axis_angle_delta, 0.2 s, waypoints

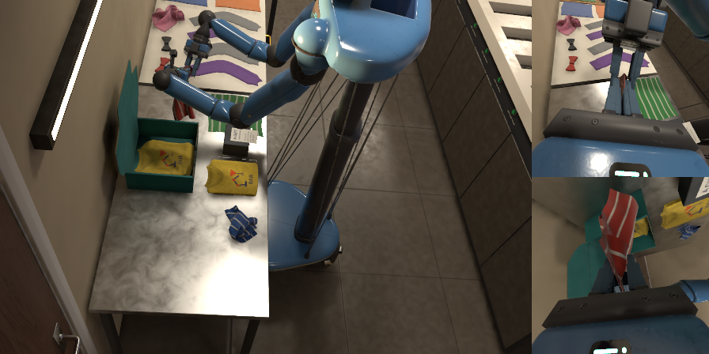R 559 -68 273, 8 72 -69, -99 11 0, 25. L 567 -40 296, -9 -88 -47, -99 10 0, 7. Base. Camera 52 1448 1653, 4 -62 -79, -96 -23 13

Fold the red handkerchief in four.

right position: 0.1 0.0 -0.1; gripper: 1.6
left gripper: 0.4
base: 0.0 0.0 0.0
